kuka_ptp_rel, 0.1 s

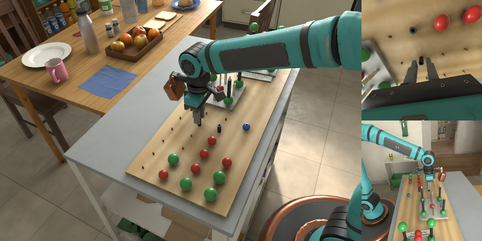R joints 11 -2 117 0 66 -11, 594 -100 46, 0 0 -100, 0 100 0, 23. Camera 288 502 689, 39 -61 -69, -88 -47 -7

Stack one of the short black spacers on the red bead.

PTP_REL {A1 -0.04, A2 -0.04, A3 0.06, A4 0.00, A5 -0.03, A6 0.03}
